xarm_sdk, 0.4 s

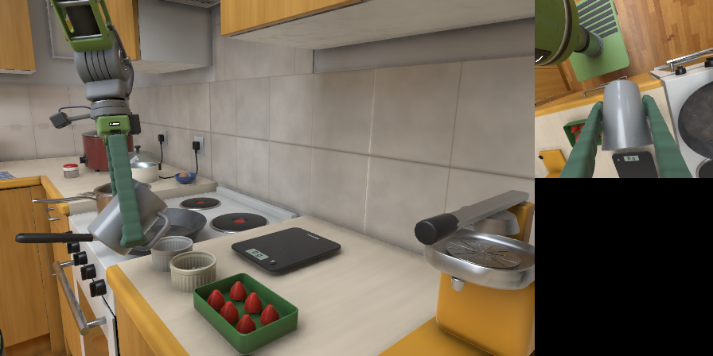R 410 275 106, 1 -20 -98, 15 97 -20, 96. Camera 227 -391 351, 60 77 -21, 79 -61 1
arm.set_servo_cartesian([410.4, 274.7, 106.1, -168.5, 2.6, 171.5])
arm.set_gripper_position(581)

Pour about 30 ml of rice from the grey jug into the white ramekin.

arm.set_servo_cartesian([405.7, 314.6, 97.8, -166.6, -11.4, 168.2])
arm.set_gripper_position(527)
